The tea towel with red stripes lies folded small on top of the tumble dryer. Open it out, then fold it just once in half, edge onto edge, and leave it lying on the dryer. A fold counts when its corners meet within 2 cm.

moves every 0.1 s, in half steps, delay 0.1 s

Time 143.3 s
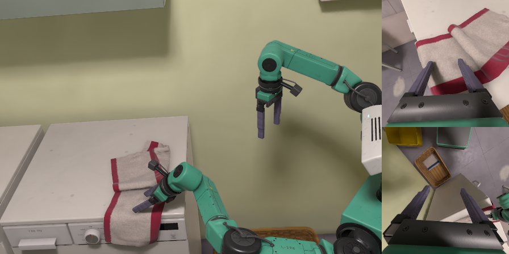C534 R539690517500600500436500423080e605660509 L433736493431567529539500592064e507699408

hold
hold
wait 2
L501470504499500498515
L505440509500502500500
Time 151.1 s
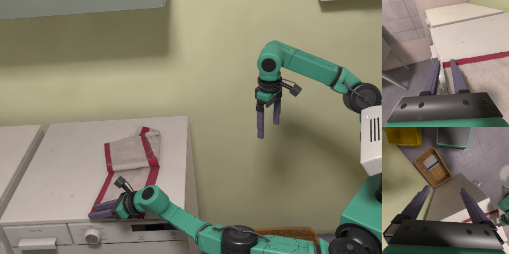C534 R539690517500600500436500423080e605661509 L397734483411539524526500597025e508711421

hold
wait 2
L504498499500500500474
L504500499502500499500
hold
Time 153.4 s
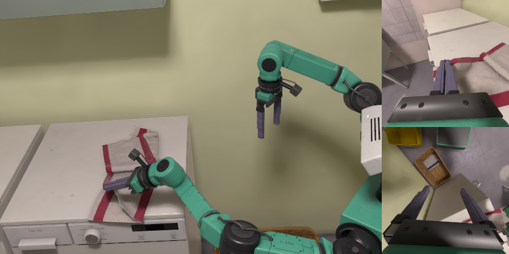C534 R539690517500600500436500423080e605660509 L413712489413542526528500596001e508698414

L593456519493504479500
L601468517492504477500
L604484509491504473500e512466498
L608502501488504470500
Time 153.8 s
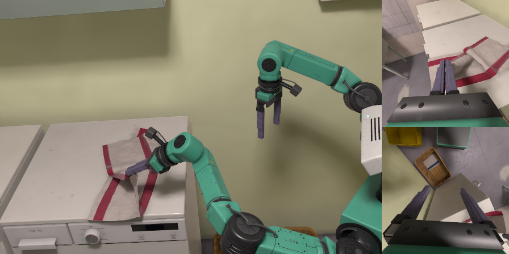C534 R539690517500600500436500423080e605661509 L431703493421555526531500595001e509691413

L606522489487504467500
L603538480488502464500
L595552470488502466500
L587564464487502468500
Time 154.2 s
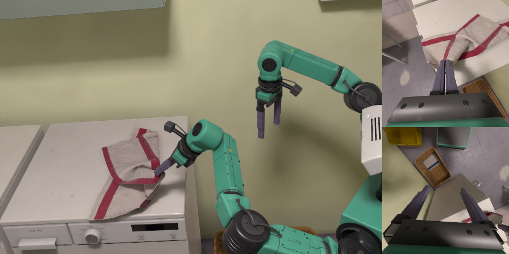C534 R539690517500600500436500423080e605661509 L451705493433571524534500594001e511687410

L575572460488502470500e495512468
L564576457488502472500e496514463
L549574458492502477500
L536570463494500483500
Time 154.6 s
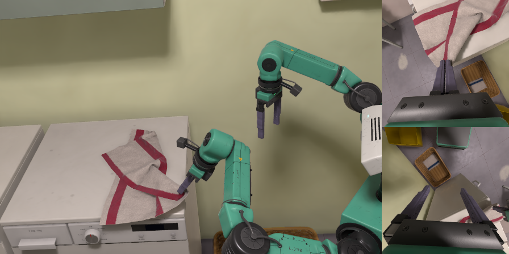C534 R539690517500600500436500423080e605660509 L469721484452586518536501593001e510689402

L526556472496500489500
L519542481
L511524490499500496500
hold
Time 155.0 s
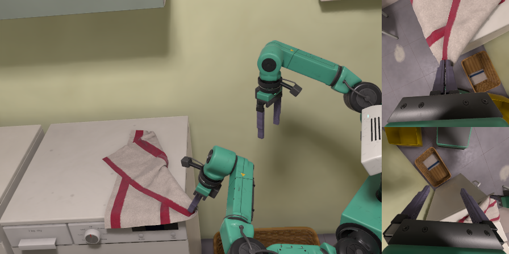C534 R539690517500600500436500423080e605660509 L475733478460590516536500593001e509694396

L502498499
hold
hold
hold
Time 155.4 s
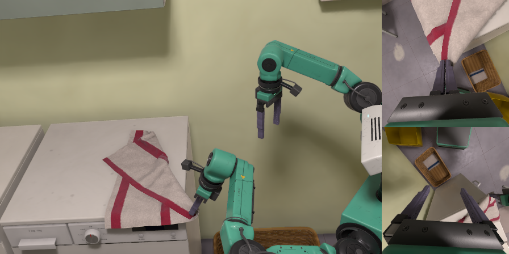C534 R539690517500600500436500423080e605660509 L476734477461591515536500593001e509694395

L500498500
hold
hold
L502498499
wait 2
L502498499500500500540
L502498499500500500540
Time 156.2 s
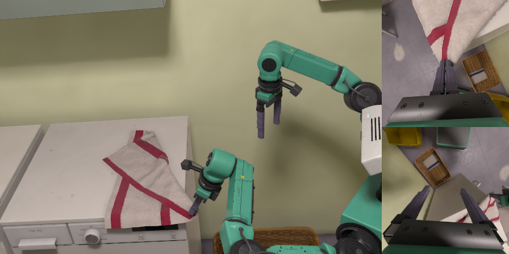C534 R539690517500600500436500423080e605660509 L475734477461591515536500593001e509694395

L502498499500500500540
L502498499498500501540
L502498499499500503535
L502498499501500502500
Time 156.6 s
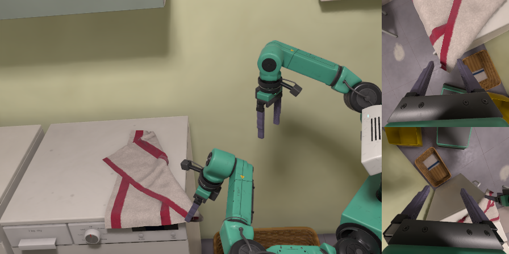C534 R539690517500600500436500423080e605660509 L475734477461591515536500593074e509694396

hold
hold
L504482499
L507452496
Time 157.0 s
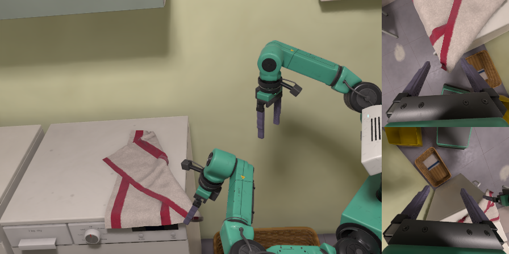C534 R539690517500600500436500423080e605660509 L475734477460590515536500593079e509694395

L499434511501504504500
L481438538506508511500
L460452564508512516500e502480548
L445468582510514522500e501488552
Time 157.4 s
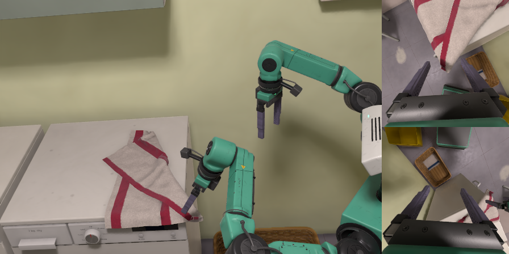C534 R539690517500600500436500423080e605660509 L475724479459589517538500592079e509691399

L442478589512516523500e500498555
L440482590513516525500e500504557
L441490588515518526500
L442504583517520526500
